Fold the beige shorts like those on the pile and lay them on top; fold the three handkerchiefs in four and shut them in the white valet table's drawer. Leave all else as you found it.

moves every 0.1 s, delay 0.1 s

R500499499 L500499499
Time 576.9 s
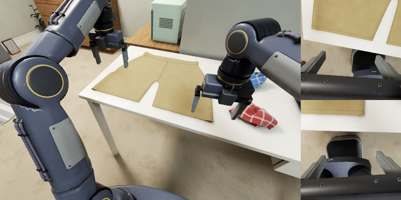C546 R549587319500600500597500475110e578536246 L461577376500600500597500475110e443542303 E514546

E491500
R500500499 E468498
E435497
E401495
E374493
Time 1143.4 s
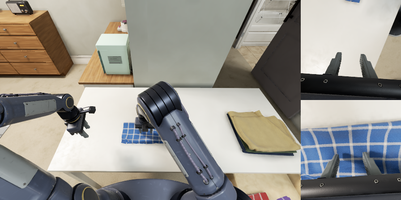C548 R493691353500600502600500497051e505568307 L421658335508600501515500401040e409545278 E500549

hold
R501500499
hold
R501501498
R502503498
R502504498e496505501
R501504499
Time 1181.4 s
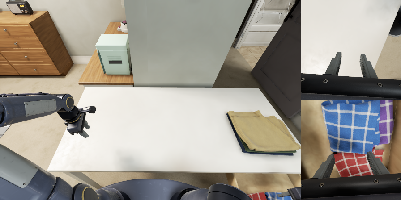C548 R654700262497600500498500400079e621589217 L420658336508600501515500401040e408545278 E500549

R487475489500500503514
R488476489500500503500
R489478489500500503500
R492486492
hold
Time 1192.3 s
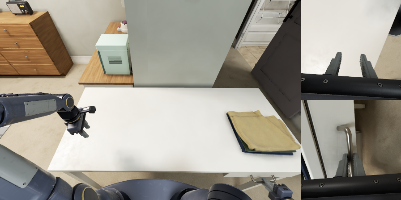C548 R654716292502562578499578438011e618622205 L420657336508600501515500401040e408545279 E500549

hold
hold
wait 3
R500501501500500501515
hold
hold
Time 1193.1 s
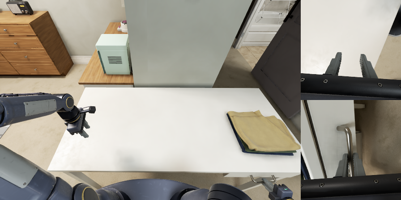C548 R654716291502562578499578438011e618622205 L420657336508600501515500401040e408545278 E500549

R499501501
hold
hold
R500499499
R500498497
R500495495500500500504
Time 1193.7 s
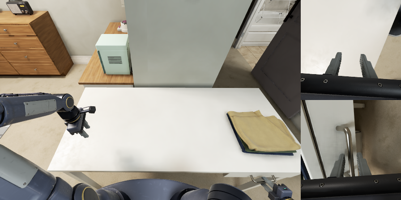C548 R654716291501562578499578438026e618622205 L420657336508600501515500401040e408545278 E500549

R499492491
R499490488501500500508
R499488485
R499485482500499500515
R497479477497499499500
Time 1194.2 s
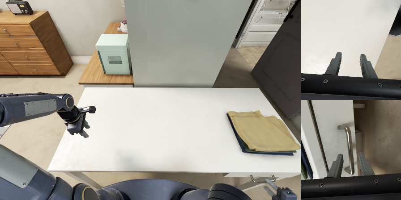C548 R654712287501562579499579438034e616619202 L420657336508600501515500401040e408545278 E500549

R494474475495499499505
R490469474494499500500
R487467477493499500505
R485465480493499499500
R483464482493499499505
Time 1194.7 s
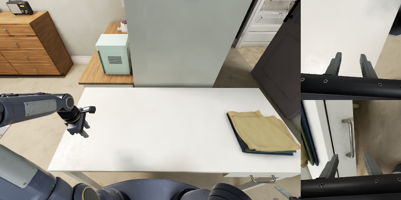C548 R651700275500567574500574433055e610600197 L420657336508600501515500401040e408545278 E500549

R484469486493499500500
R487475490494499500500
R493485495496499500500
hold
hold
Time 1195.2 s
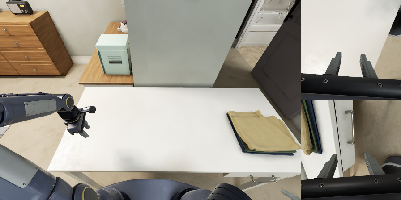C548 R643684268500576564502564424060e603579199 L420657336508600501515500401040e408545278 E500549

hold
hold
hold
hold
hold
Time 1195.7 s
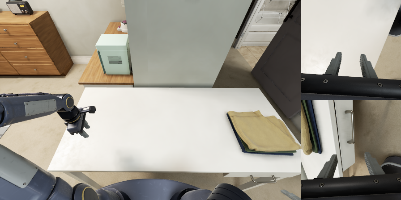C548 R643684268500577564502564424060e603579200 L420657336508600501515500401040e408545278 E500549

hold
hold
hold
hold
hold
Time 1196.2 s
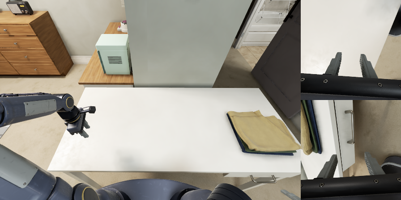C548 R643684268500576564502564424060e603579200 L420657336508600501515500401040e408545278 E500549

done
